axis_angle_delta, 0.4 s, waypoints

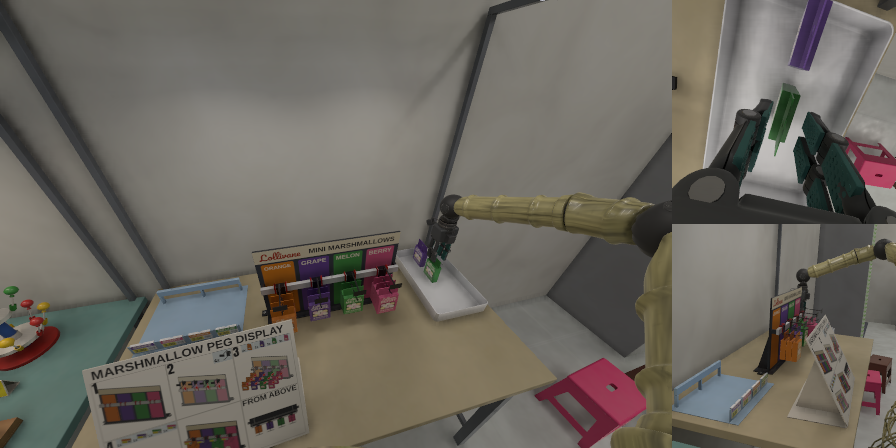R 856 -427 137, 1 0 -100, 22 -98 0, 36. Base. Camera 139 -1 761, 84 0 -55, 0 -100 0

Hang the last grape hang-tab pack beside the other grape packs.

position: 2.1 0.4 2.1; rotation: 0.01 0.01 1.00 9.6; gripper: 3.6
base: 0.0 0.0 0.0
